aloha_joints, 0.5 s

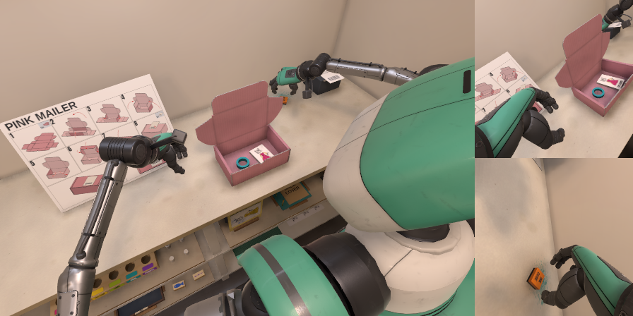R joints 109 43 -104 69 89 -33 -26, 754 -256 58, 37 -26 -89, 68 73 6, 54, tips 15 12 125, 23 81 126, 6 81 125, -10 40 66, -22 39 60. L joints 74 80 -45 117 94 -65 20, 509 249 162, -7 -24 -97, -94 34 -2, 40, tips 15 -20 124, 24 -74 125, 6 -74 125, -10 -41 66, -21 -39 60. Torso joints 149. Base. Camera 61 274 678, 58 -25 -77, -45 -89 -5
[1.297, 1.394, -0.792, 2.044, 1.638, -1.135, 0.357, 0.41, 0.015, -0.020, 0.124, 0.024, -0.074, 0.125, 0.006, -0.074, 0.125, -0.010, -0.041, 0.066, -0.021, -0.039, 0.060, 1.894, 0.752, -1.820, 1.199, 1.545, -0.579, -0.450, 0.56, 0.015, 0.012, 0.125, 0.023, 0.081, 0.126, 0.006, 0.081, 0.125, -0.010, 0.040, 0.066, -0.022, 0.039, 0.060, 0.149, 0.000, 0.000, 0.000]

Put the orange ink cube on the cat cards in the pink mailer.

[1.297, 1.395, -0.792, 2.045, 1.638, -1.135, 0.358, 0.41, 0.015, -0.019, 0.124, 0.024, -0.074, 0.125, 0.006, -0.074, 0.125, -0.011, -0.041, 0.066, -0.021, -0.039, 0.059, 1.838, 0.736, -1.833, 1.173, 1.488, -0.523, -0.393, 0.57, 0.015, 0.012, 0.125, 0.023, 0.082, 0.126, 0.006, 0.081, 0.125, -0.010, 0.040, 0.066, -0.022, 0.039, 0.060, 0.149, 0.000, 0.000, 0.000]
